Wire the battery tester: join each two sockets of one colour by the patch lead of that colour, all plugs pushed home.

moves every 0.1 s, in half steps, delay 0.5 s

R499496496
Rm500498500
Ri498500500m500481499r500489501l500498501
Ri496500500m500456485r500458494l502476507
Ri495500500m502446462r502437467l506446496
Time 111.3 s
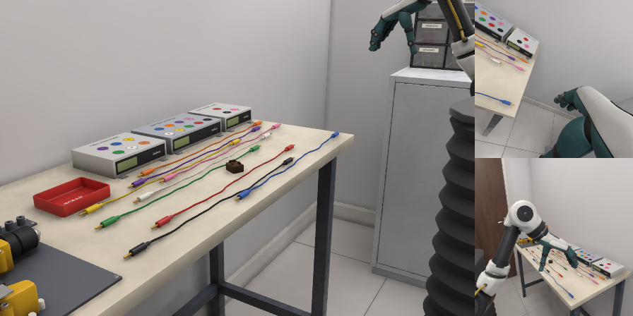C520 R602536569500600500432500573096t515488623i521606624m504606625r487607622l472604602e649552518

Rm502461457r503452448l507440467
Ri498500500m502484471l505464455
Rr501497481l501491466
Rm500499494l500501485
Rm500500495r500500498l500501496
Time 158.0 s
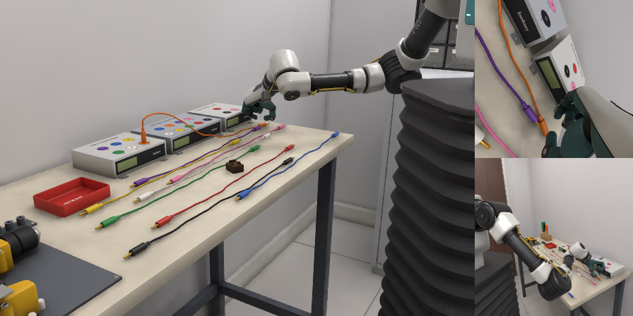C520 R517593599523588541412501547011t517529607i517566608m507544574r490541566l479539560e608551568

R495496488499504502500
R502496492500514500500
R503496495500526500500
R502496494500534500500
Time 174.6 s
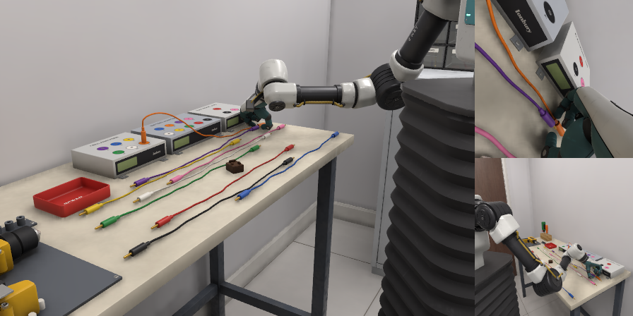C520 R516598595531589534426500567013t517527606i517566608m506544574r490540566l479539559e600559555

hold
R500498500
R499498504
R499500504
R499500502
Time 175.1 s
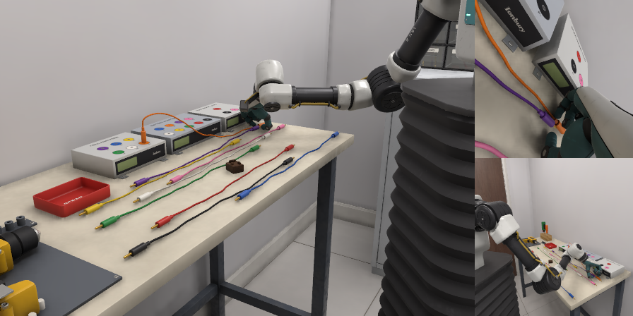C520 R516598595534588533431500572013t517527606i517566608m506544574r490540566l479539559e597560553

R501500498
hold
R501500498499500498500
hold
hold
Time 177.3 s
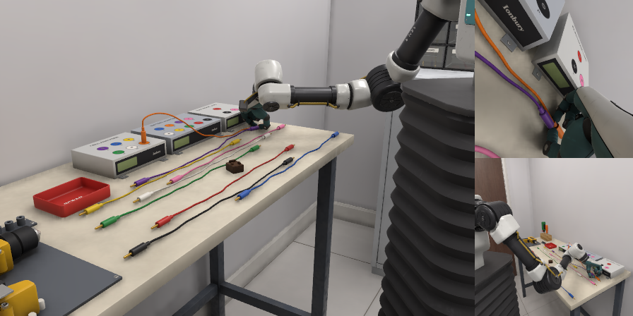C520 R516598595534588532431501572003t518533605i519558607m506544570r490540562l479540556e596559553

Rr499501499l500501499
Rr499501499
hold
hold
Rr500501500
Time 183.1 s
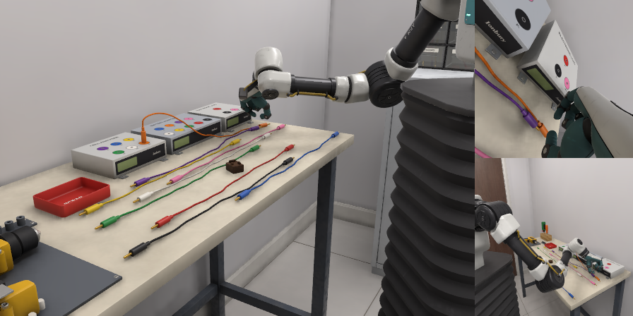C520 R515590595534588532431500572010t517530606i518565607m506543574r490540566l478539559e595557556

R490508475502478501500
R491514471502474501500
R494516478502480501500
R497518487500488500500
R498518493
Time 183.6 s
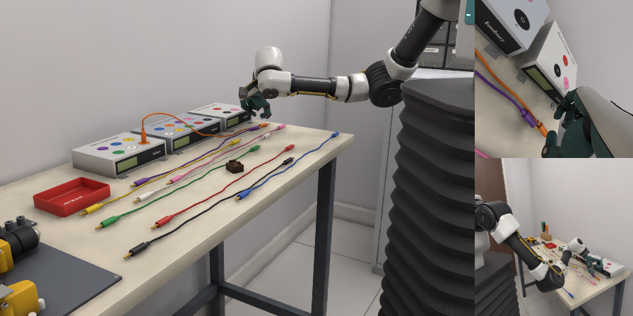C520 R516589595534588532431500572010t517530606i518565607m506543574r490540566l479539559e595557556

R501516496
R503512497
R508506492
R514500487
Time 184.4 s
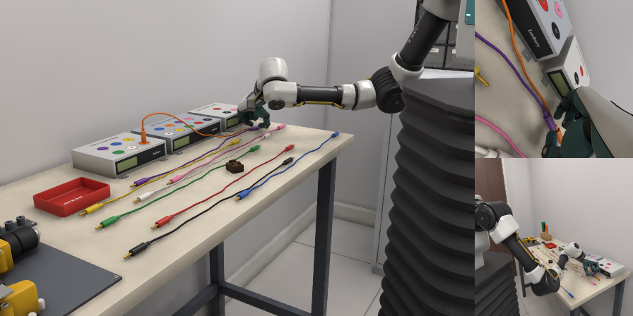C520 R513596590529588538420500560010t517530606i518565607m506543574r490540566l479539559e599560553

R514488487
R505478495
R498470506500504500500
R492468514500510500500
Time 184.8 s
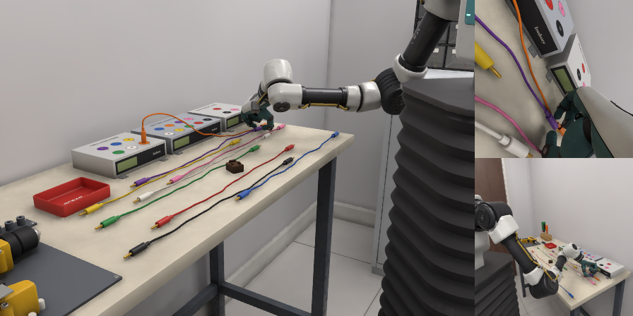C520 R516596588528588538420500560010t517530606i518565607m506543574r490540566l479539559e602561552

R487466526500520500500
R483464535500528500500
R483466541500532500500
R483468539500530500500
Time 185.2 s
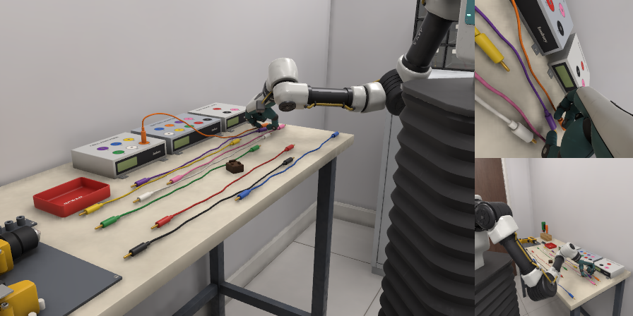C520 R519595585528588538420500560010t517530606i518565607m506543574r490540566l479539559e605562552

R489478526500520500500
hold
hold
R502496499
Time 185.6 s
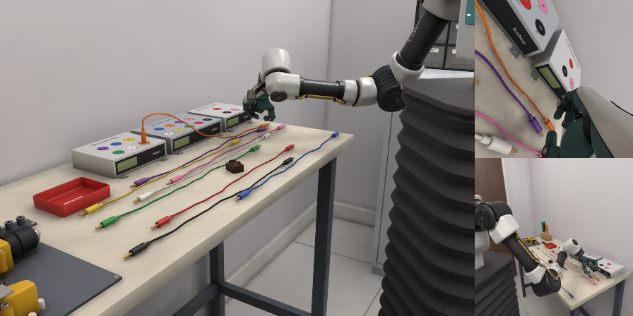C520 R517589590533588534428500569010t517530606i518565607m506543574r490540566l479539559e598559554

hold
R499496496
R497496489
R493496481500496500500
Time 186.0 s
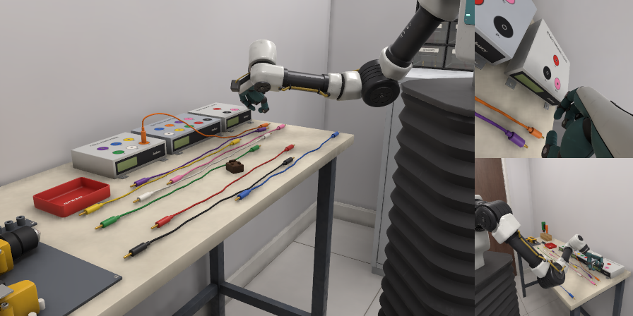C520 R515585596537588529439500579010t517530606i518565607m506543574r490540566l479539559e591556555

R490498477500488500500
R488498474502480501500
R492496477502476501500
R494496482500478500500
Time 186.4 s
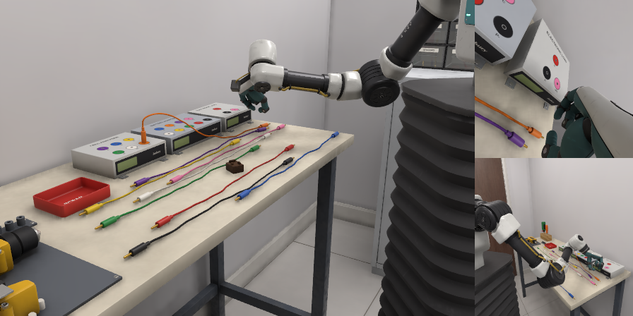C520 R515585595537588529438500579010t517530606i518565607m506543574r490540566l479539559e591557555

hold
hold
hold
R494512490
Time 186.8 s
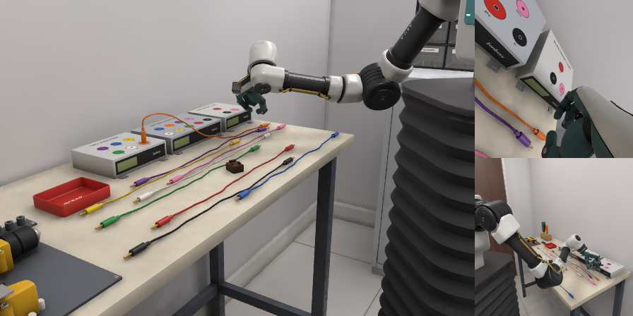C520 R512585591534588533432500573010t517530606i518565607m506543574r490540566l479539559e590558552

R488526482
R482542475499498502500
R481544476
R488540482
R496528493
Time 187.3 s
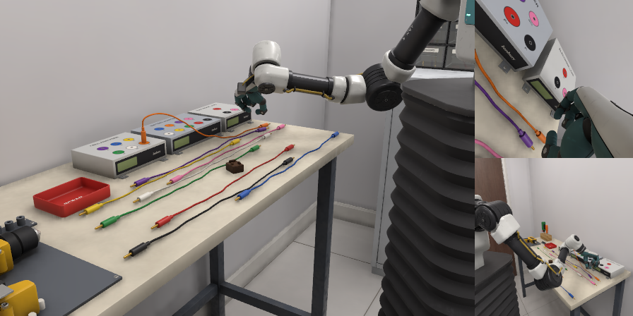C520 R512585590532588535426500568010t517530606i518565607m506543574r490540566l479539559e593559553

R503518503
R510510509
R515504514
R520498518
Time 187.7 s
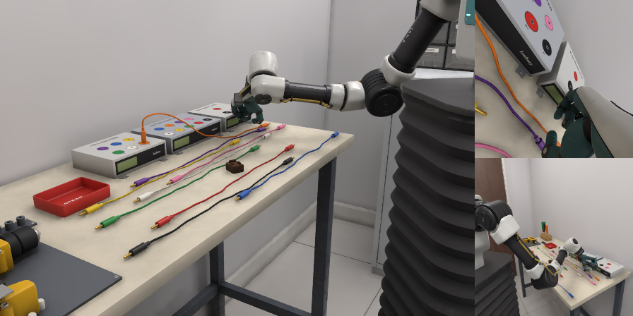C520 R508593586531588535426500567010t517530606i518565607m506543574r490540566l479539559e591561546

R523498523
R524498525t500499501
R523498523
R523498521
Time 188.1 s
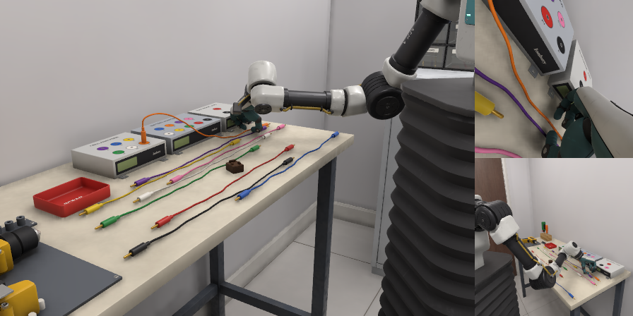C520 R508597586531588535426500567009t517530606i518565607m506543574r490540566l479539559e591562545

R522498520
R516498517
R509496506
R501498498
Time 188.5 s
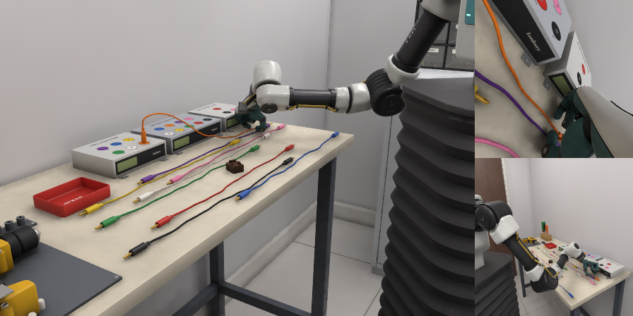C520 R512598591531588535426500567009t518530606i518565607m506543574r490540566l479539559e595561550

hold
R499498496t500499501
hold
hold
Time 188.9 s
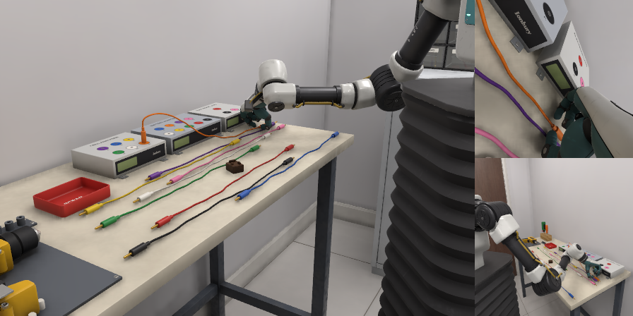C520 R516598595531588535426500567010t518530606i518565607m506543574r490540566l479539559e599559555

hold
R499500496501502498500
hold
R499502496500502500500
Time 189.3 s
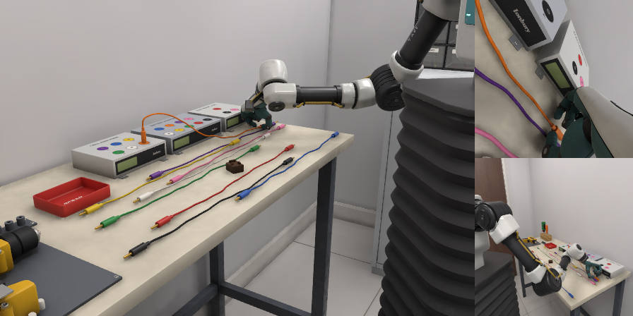C520 R516598595531588535426500567010t517529606i518565607m506543574r490540566l479539559e599559555

R501502498t502499500
hold
Rt504499501
hold
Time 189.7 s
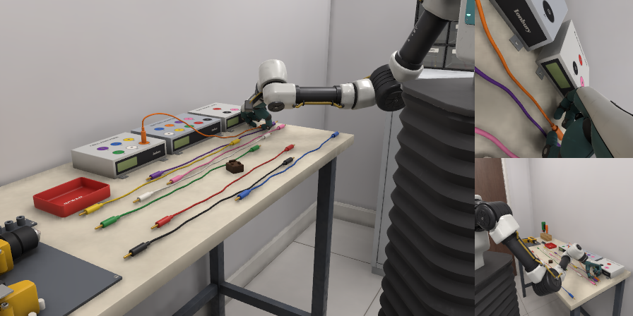C520 R516598594532588535426500567010t516529607i518565607m506543574r490540566l479539559e599559554

hold
Rt502504501i500496501
hold
Rt501504500i500495500
Rt502499500i501495500
Rt502498500i501495500
Ri501495500
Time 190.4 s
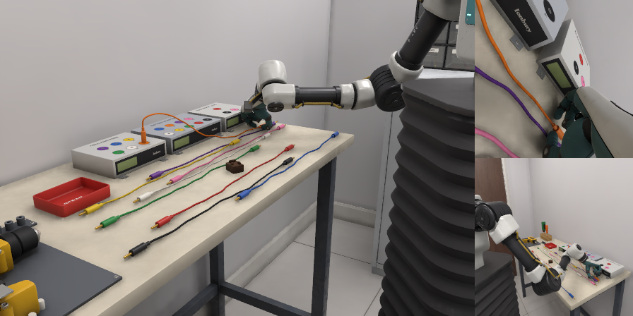C520 R516598594532588534427500568010t516529606i518565607m506543574r490540566l479539559e598560554

Ri501495500
Ri500495500
Ri500495500
Ri500496499
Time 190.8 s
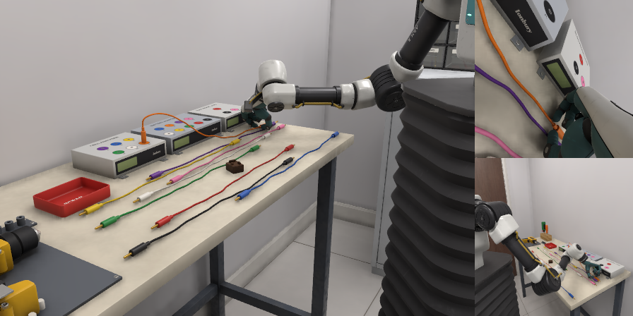C520 R516598594532588534427500568005t516531606i518559608m506543574r490540566l479539559e599560554

Ri501496499
Rt502501500i500499500
Rt502504499i500498499m500500498r500500498l500500498
Rt502505499i500497499m500500497r500500497
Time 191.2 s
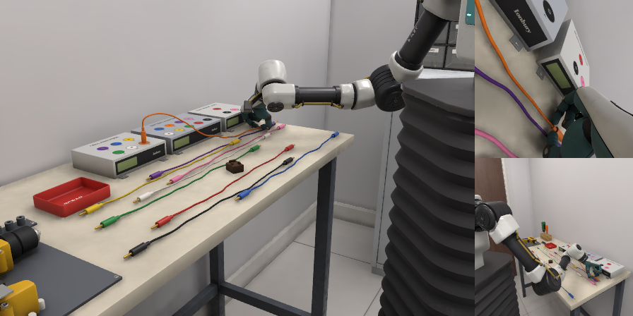C520 R516598594532588534427500568004t516530606i519553608m506543574r490540566l479539559e598560554

Ri501497498m500500497r500500497l501500497
Rt502504499i501496498m500500497r500500497
Rt502504498i501495497m500500497r500500497l501500498
Rm500500497r500500497l500500498
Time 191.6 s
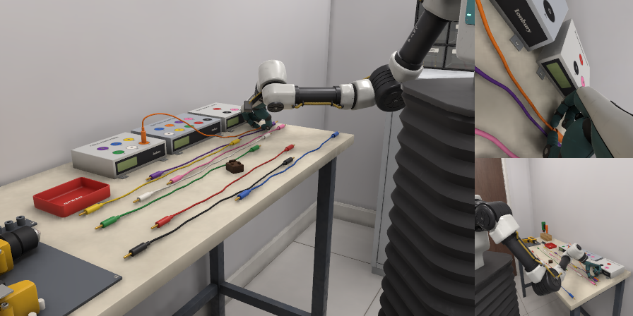C520 R516598594532588534427500568001t516530606i520550607m506543574r490540566l479539559e598560554

Rm500500497l500500498
hold
Rm500501497r500501498l500501498
hold
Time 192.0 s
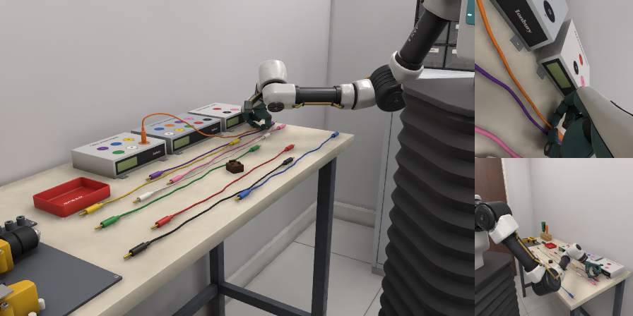C520 R516598594532588534427500568000t516533607i520550608m506543570r490540562l479539556e599560554

hold
R501492496t502506496i501492495r500502499l500501499
R504480493499500502500t502508496i502491494m500500499
R505460489489502511500i501490494r499501499
R505444483480502522500t501505497i500492495r499501499
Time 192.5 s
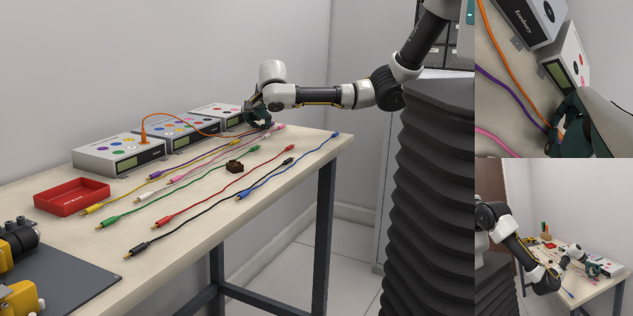C520 R516598594532588534426500568000t516534607i519551608m506544565r490541558l479540553e599560554

R493434471472502528500t501505497i501493495
R479434461470502529500m500501499
R460438454470504529500r500500499
R445444450470504527500i501493495l500501499
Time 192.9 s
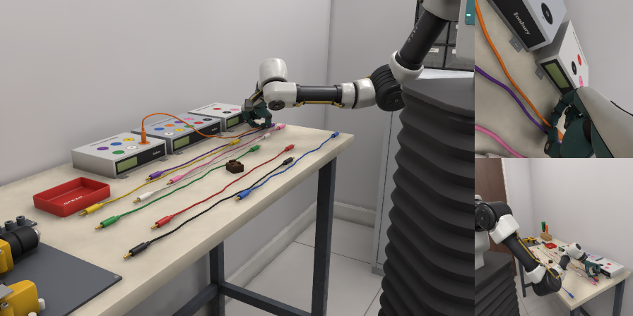C520 R516596593531589533427500568000t517534607i520551608m506545564r490542557l478541552e599559555

R433454449470502529500t501503498i500495497
R428460450470502529500m500499501r500500501l501500501
R427470454470502529500t500504498i500500499m500499502
R423474455470502529500i500499499m500500501
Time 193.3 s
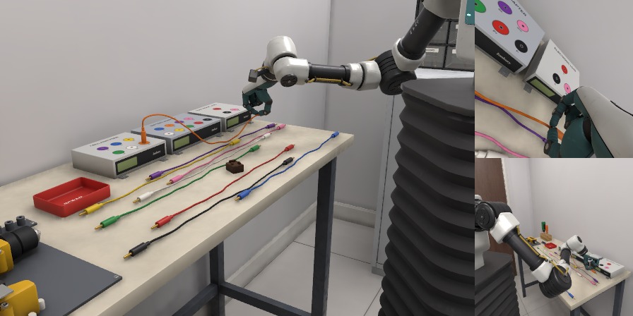C520 R513585587514598516428499569000t517534607i520550608m506545563r490543557l478541552e604551567

R435482464474502526500t500505498i500498499r500500499l500500499
R464490480t501505497i501497498m500500499l500500499
R489496493t501506497i501496497m500500499
Rt501506497i501495497
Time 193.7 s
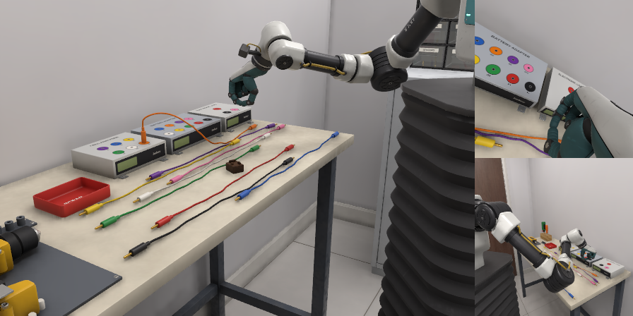C520 R500577577495600495429500571000t518535606i520547606m506545563r490543557l478542551e599549568

R502496499t500503499i499498499m500501498r500501498l500501499
Rt500500501i499501501m500500499r500501500l500501500
Rt500499500i500502500m500500501r500500501l500500501
Rt500497500i499506501m500498503l501498503
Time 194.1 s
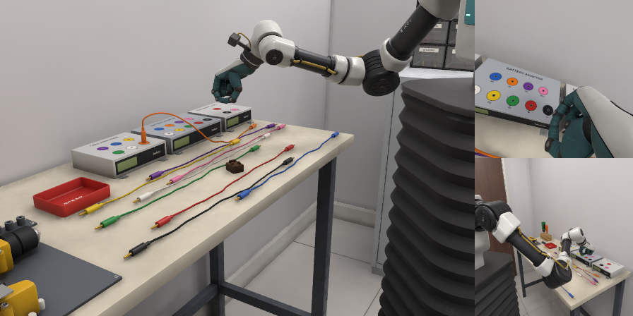C520 R489574571481597482430500572000t518537605i521548606m507545563r490543556l478542551e593551564

Rt500494501i498511501m500499508r500498506l501498505
Rt500493501i498513501m500499509l500499505
Rm500500507l500499503
Rm500500505r500500502l500500502
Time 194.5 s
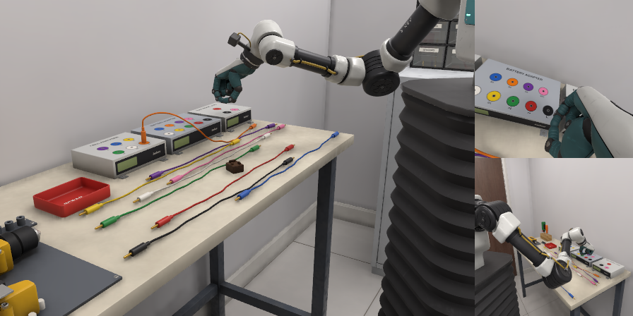C520 R489574571481597482430500571000t517537606i520549607m507545562r490543556l478543551e593551563

Rr500500502l500500502
Rr500500502
Rr500500502
hold
